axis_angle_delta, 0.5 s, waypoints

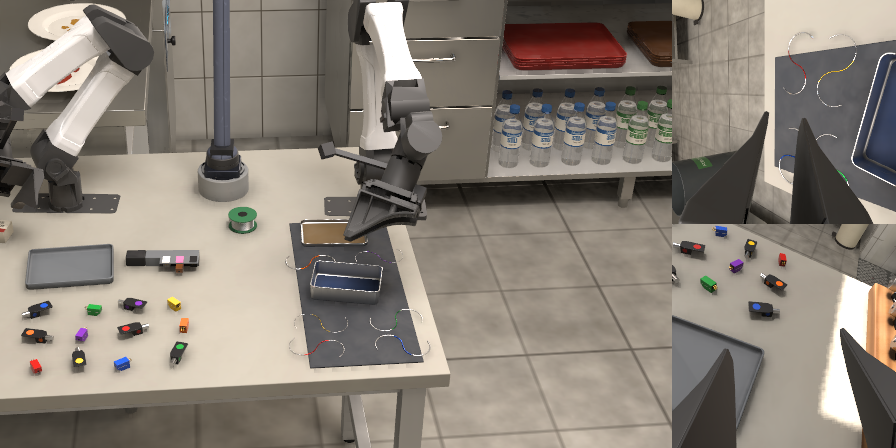R 267 -340 140, 89 25 -37, 41 -79 45, 75. L 380 236 150, 67 -37 -65, -66 11 -74, 22. Camera 1921 156 1160, -84 3 -54, 2 100 3

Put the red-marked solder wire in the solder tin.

left position: 4.6 -5.8 -3.7; rotation: 0.72 -0.20 -0.66 50.9; gripper: 1.7
